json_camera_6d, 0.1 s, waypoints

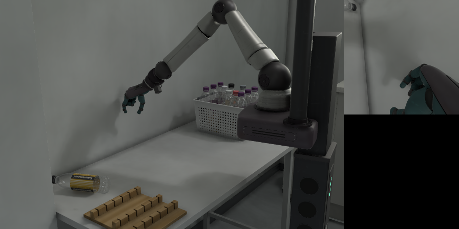R -176 -16 1805, -15 82 55, -98 -6 -17, 28, tips 15 18 125, 15 76 125, 7 44 74, -10 40 66, -21 39 60. Base. Camera 1453, -2 -96 -29
{"arm": {"position": [-0.176, -0.016, 1.805], "rotation": [0.109, 0.568, -0.816, -0.983, -0.060, -0.173], "gripper": 0.028, "thumb": [0.015, 0.018, 0.125], "index": [0.015, 0.076, 0.125], "middle": [0.007, 0.044, 0.074], "ring": [-0.010, 0.040, 0.066], "little": [-0.021, 0.039, 0.060]}, "base": [0.000, 0.000, 0.000]}

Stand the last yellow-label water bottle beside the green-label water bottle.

{"arm": {"position": [-0.203, 0.003, 1.772], "rotation": [0.228, 0.597, -0.769, -0.952, -0.028, -0.304], "gripper": 0.027, "thumb": [0.015, 0.017, 0.125], "index": [0.015, 0.076, 0.125], "middle": [0.007, 0.044, 0.074], "ring": [-0.010, 0.041, 0.066], "little": [-0.021, 0.039, 0.060]}, "base": [-0.001, 0.000, 0.000]}
